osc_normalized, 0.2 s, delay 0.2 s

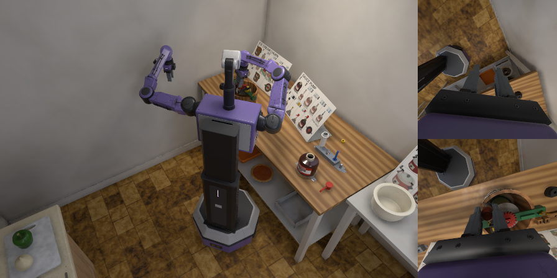R 498 68 1070, -11 12 -99, 71 71 1, 26. L 399 541 1094, 0 0 -100, 99 17 0, 35. Base. Camera -1161 -373 2335, 63 26 -73, 34 -94 -4

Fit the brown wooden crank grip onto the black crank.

[-0.001, -0.003, -0.066, 0.000, 0.000, 0.000, 0.66, 0.000, 0.000, 0.000, 0.000, 0.000, 0.000, 0.25, 0.000, 0.000, 0.000]
